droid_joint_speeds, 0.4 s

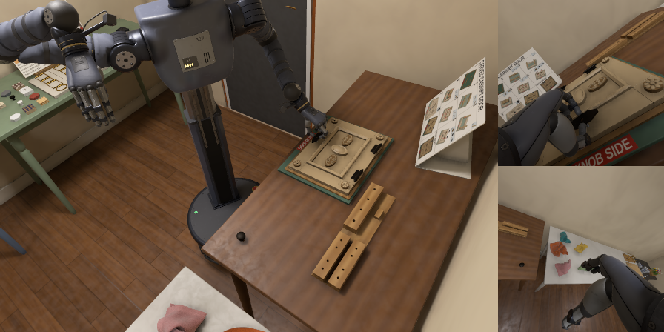R joints -4 110 43 126 102 -81 48, 399 -301 563, 0 0 -100, 100 0 0, 96, tips 15 -12 123, 21 106 124, 4 106 125, -13 107 122, -28 104 102. L joints -50 26 9 121 -20 -34 66, 287 391 54, 24 4 -97, -85 -48 -23, 9, tips 18 -30 106, 18 -63 108, 6 -45 62, -10 -43 56, -22 -42 51. Torso joints 878. Base. Camera 1214 -179 1052, -67 18 -72, 37 92 -11

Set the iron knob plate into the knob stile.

[0.02, -0.02, 0.00, 0.01, 0.00, -0.02, -0.01, 0.00, 0.000, 0.000, 0.000, 0.000, 0.000, 0.000, 0.000, 0.000, 0.000, 0.000, 0.000, 0.000, 0.000, 0.000, 0.000, -0.01, -0.01, 0.00, 0.01, -0.01, 0.00, 0.00, 1.00, 0.000, 0.000, 0.000, 0.000, 0.000, 0.000, 0.000, 0.000, 0.000, 0.000, 0.000, 0.000, 0.000, 0.000, 0.000, 0.000, 0.000, 0.000, 0.000]
